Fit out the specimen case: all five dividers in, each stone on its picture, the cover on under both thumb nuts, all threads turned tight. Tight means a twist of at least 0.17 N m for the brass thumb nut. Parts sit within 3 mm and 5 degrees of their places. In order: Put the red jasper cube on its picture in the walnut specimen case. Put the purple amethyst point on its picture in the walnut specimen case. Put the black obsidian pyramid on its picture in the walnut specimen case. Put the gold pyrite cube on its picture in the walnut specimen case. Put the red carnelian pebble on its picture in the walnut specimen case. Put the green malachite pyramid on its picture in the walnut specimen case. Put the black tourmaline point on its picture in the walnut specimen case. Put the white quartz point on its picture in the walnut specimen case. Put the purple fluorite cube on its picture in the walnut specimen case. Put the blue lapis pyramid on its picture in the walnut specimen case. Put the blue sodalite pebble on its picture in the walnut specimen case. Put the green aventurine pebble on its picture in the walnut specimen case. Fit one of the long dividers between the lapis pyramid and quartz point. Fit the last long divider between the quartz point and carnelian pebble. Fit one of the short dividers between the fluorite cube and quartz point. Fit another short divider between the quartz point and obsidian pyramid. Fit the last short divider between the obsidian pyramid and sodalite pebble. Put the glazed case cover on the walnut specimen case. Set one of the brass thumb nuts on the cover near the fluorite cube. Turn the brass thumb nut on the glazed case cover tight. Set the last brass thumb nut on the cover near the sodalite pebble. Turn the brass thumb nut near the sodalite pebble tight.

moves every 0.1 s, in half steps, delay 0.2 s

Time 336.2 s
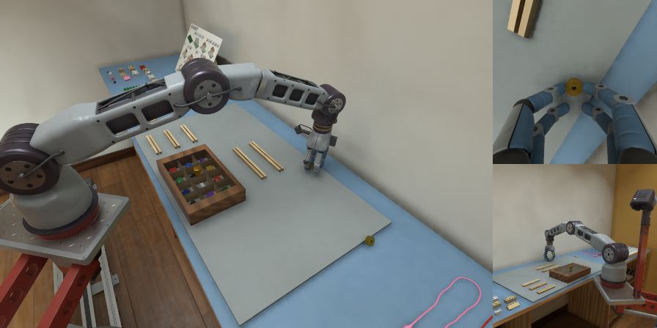C539 R561652438500600500550500587023t518480646i518519646m482517646r482484646e475566406

R493488497i500493498
R485476491500496500500m500498500r500502500
R464462480500484500500
R440456469500470500500r500501500
R422458459500450500500
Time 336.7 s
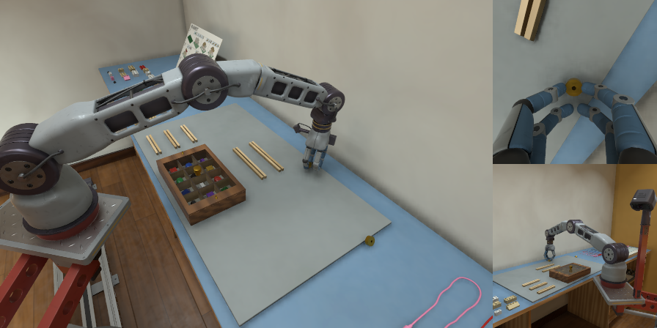C539 R557648436500600500546500589021t518480646i518518646m482511644r482490644e473556405

R411470452500434500500
R405478451500426500500
R403484450500420500500
R402488448500418500500
R402490448499418503500
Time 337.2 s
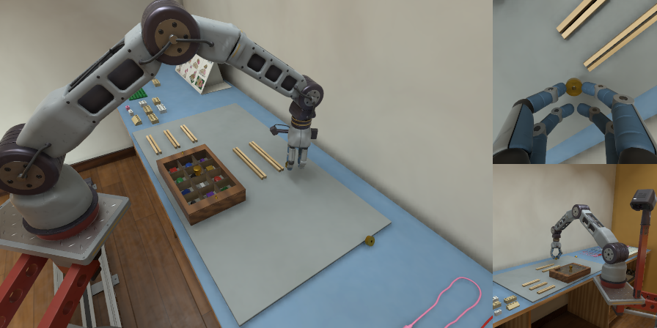C539 R536641424501600500495500600021t518480646i518518646m482511644r482491644e457527398

R403490450499416503500
R404490449498416501500
R404488449500418500500
R404490449500418500500
R404490449498422501500
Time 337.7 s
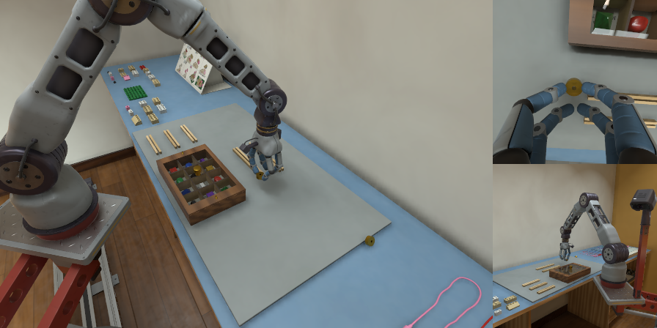C539 R510638410501600500426501567021t518480646i518518646m482511644r482491644e441510390

R405490451498430501500
R413492455500444500500
R424496462500460500500
R447500472499478503500
R468502482499492503500
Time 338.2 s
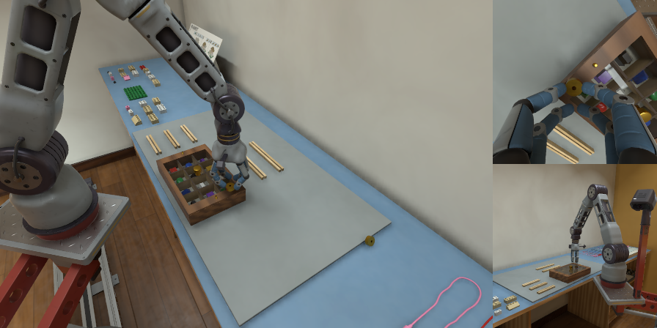C539 R486636397502600501401502511021t518481646i518518646m482511644r482491644e426499383

R486502492
hold
hold
hold
R500500500
hold
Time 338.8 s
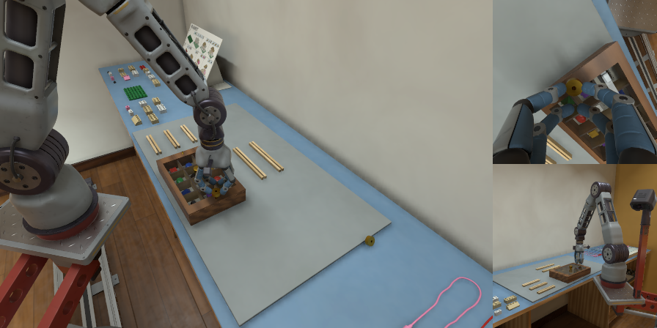C539 R479636394500600501400500505021t518481646i518518646m482511644r482491644e424498381

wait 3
R500502500497500499500
R500504500496500500500
R498506501496500500500
R500506500
R500506500
R500506500
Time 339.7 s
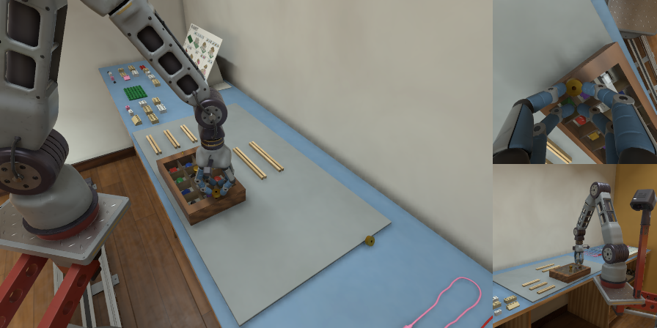C539 R479637394501600498400501505021t518481646i518518646m482511644r482491644e424498382

R500508500
R500510500
R500506500
Ri500491497
R500500500
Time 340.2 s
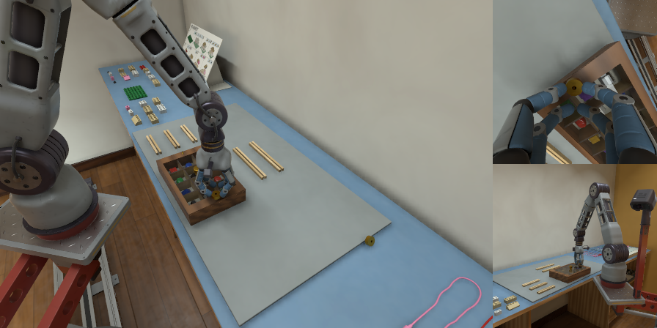C539 R479639394500600498400500505021t518481646i518518646m482511644r482491644e426499383

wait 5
R504500500503516501500t500506499i500490497m500497500r500502500
R506500499504540500500t500509498i500486495m500494498r500506498
R512502497503572501500t500509497i500485494m500493497r500506497
R516502495500600500500t500510496i500483494m500494497r500506497
R515502490500614500500t500510497m500495498r500505498
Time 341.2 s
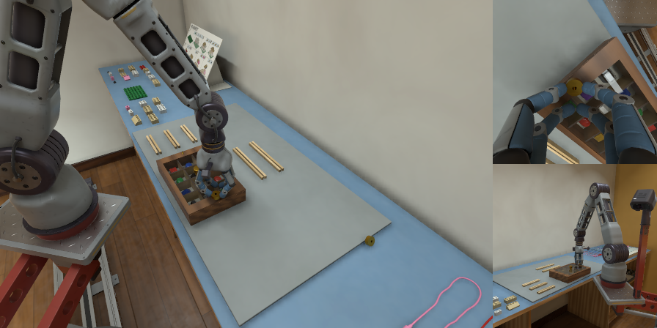C539 R480639394500600500406500534020t518482646i518518646m482507643r482494643e427499382

R513502487500618500500
R509502485500618500500
R507502484498616501500
R503502482498616501500
R500502481500618500500
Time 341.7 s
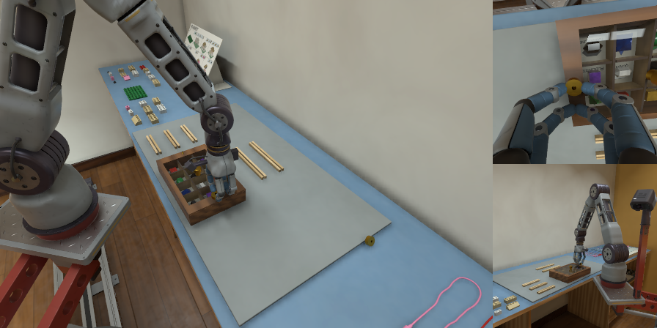C539 R484639390500600500485500599020t518481646i518517646m482507643r482494643e428500380

R496502482499618498500
R490502485499618498500
R487502487500618500500
R485502488500618500500i500486495
R484502493498618501500
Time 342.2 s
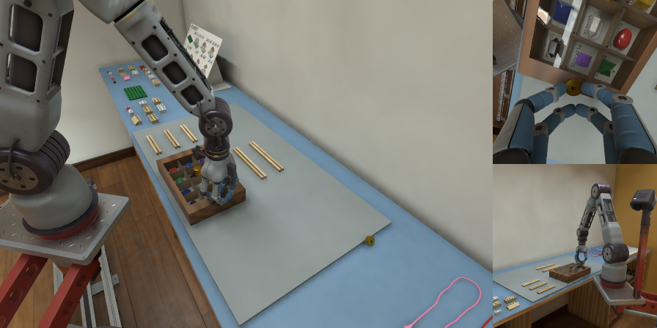C539 R482639386500600500574500567020t518481647i518516646m482507643r482494643e427499378

R482502497498616501500
R482502502499616498500
R483502506499618498500
R485502510498618501500
R487502513498618501500
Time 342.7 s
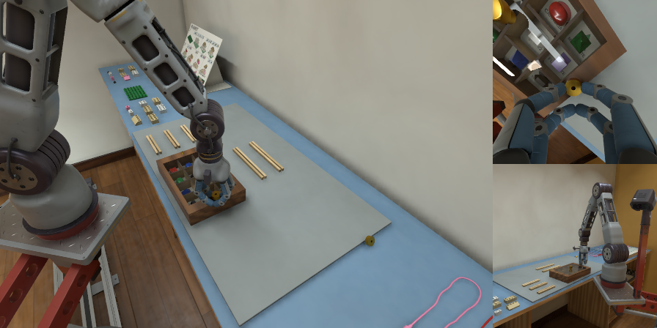C539 R478639385500600500594500465020t518481647i518516646m482507643r482494643e425498378

R489502516497618499500
R492502517497618499500
R497502518500616500500
R501502521500616500500
R506502520498618501500
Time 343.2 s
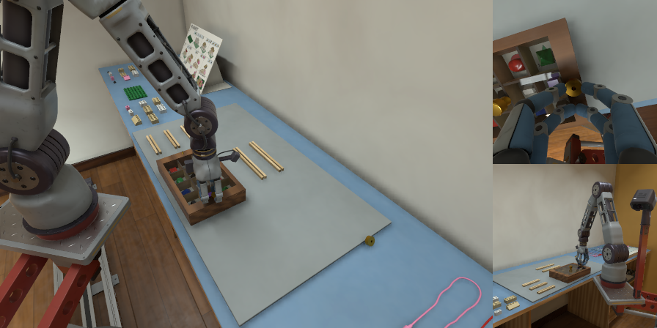C539 R474639388500600500512500401020t518481647i518517646m482507643r482494643e423497379

R509502518498616501500
R511502514497602499500
R511502510499584498500
R506502506500550500500
hold
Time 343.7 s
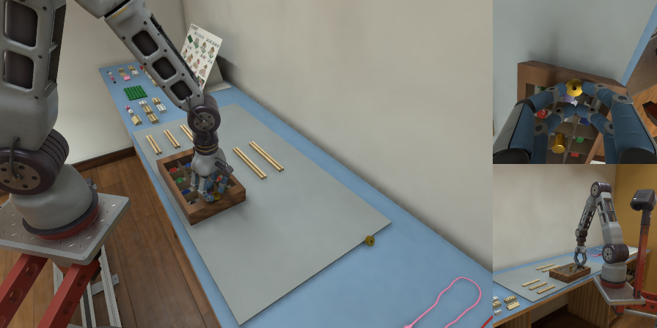C539 R476639393500600500422500437020t518482646i518518646m482507643r482494643e424498382

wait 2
Rt500505498i500492497m500498499r500502499
Rt499500500i500499500m500499500r500501500
Rt500499500i500501500m500501500r500499500
hold
Rt501499500i500501500m500501500r500499500
Rt500499500m500501500r500498500
Rt500495500i500505500m500506501r500494501
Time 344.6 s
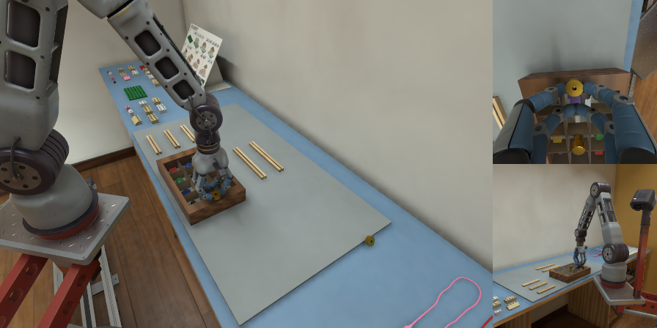C539 R477639393500600500414500449024t518480647i518520647m482509643r482493643e425498382

Rt500494500i500506500m500512502r500486502
Rm500513503r500486503
Rt501499500i500502500m500511502r500489502
Rr500493502
hold
hold
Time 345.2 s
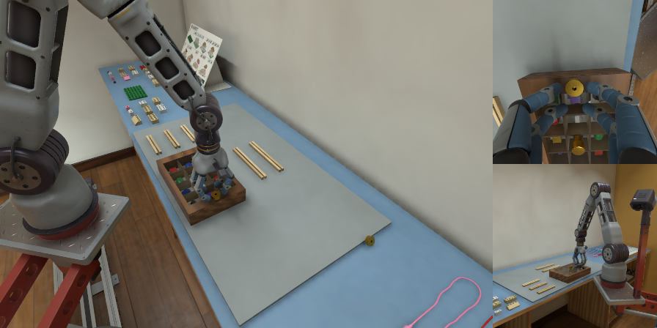C539 R477639393500600500414500449035t518474647i518525647m482522646r482478646e425498382

Rr500499500
R500498500m500501501
hold
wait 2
R498500497500472500500
R493500493500440500500
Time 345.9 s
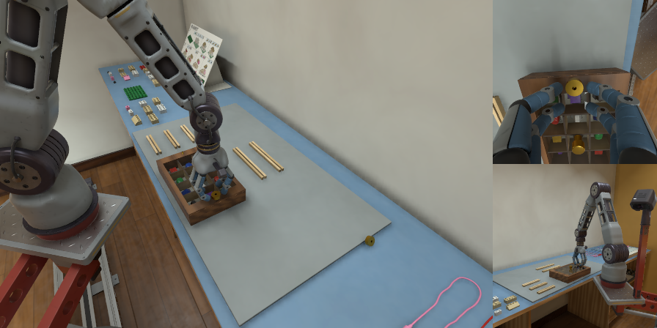C539 R477639393500600500414500449034t519475647i518525647m482525647r482475647e424498382

R491500489500414500500
R492500486502396499500
R494500483503386501500
R497500480500384500500
R503500482500384500500
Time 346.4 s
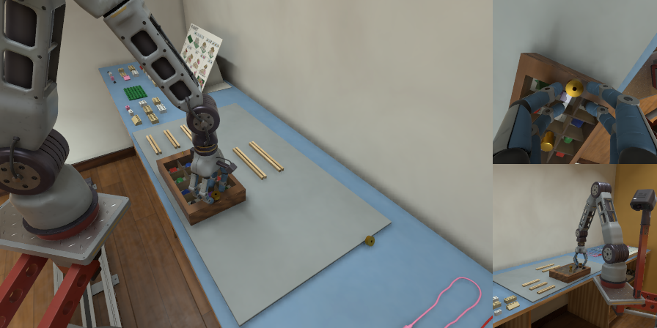C539 R475639390500600500478500403034t519475647i518525647m482525647r482475647e423497380

R505500482500386500500
R509500485502386499500
R513500487502384499500
R515500490500384500500
R516500492500384500500
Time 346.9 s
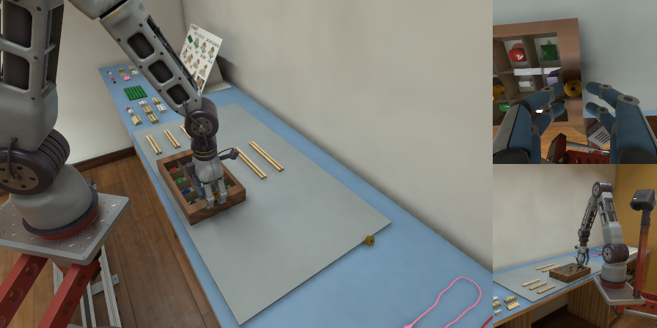C539 R476639386500600500567500426034t519475647i518525647m482525647r482475647e424498378

R517500497501386502500
R517500501501386502500
R518500505500384500500
R517500508502384499500
R515500512502386499500
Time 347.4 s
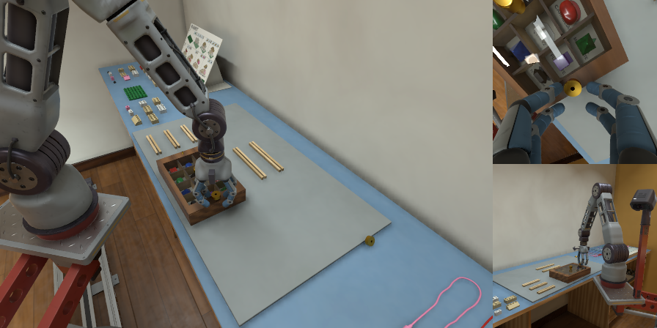C539 R481639385500600500597500524034t519475647i518525647m482525647r482475647e427499378

R510500512502386499500
R507502515500384500500
R506502517500384500500
R503500520500384500500
R497498518502386499500
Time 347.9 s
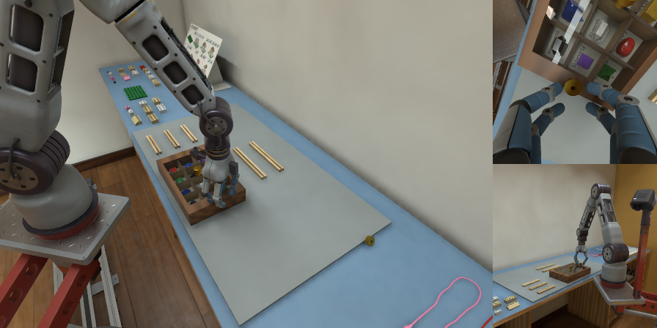C539 R484639389500600500515500599034t519475647i518525647m482525647r482475647e429500380

R492500517503386501500
R490500514500386500500
R487500513500384500500
R485500510500386500500
R484500505500400500500
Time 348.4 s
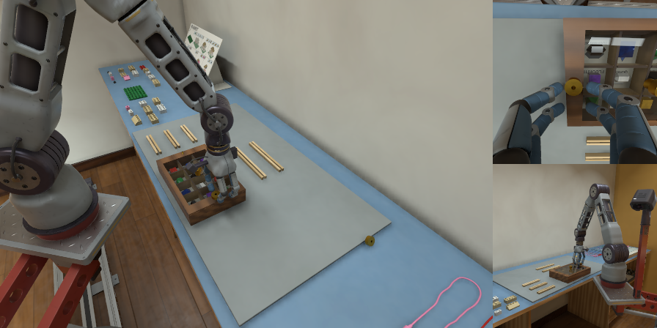C539 R482639393500600500420500560034t519475647i518525647m482525647r482475647e427500382

R488500503503418501500
R494500501503452501500
R497500499500484500500
hold
hold
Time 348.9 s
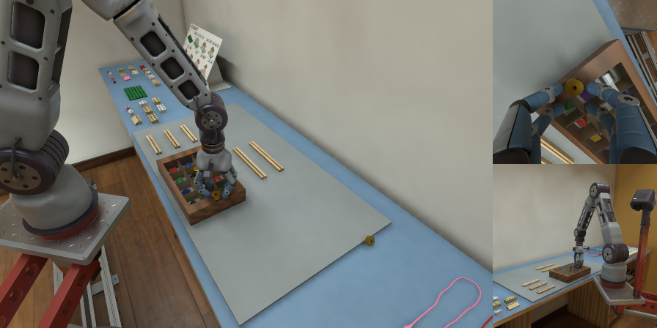C539 R479639394500600500400500505034t519475647i518525647m482525647r482475647e426499382

R502502499500502500500t500502500i500498500m500497500r500502500
R503502498500504500500t500505500i500495500m500494500r500505500
R503502498500508500500t500505500i500495500r500505500
R502500499500514500500t500505500i500495500m500494500r500505500
R504500500500530500500t500505500i500495500m500494500r500505500
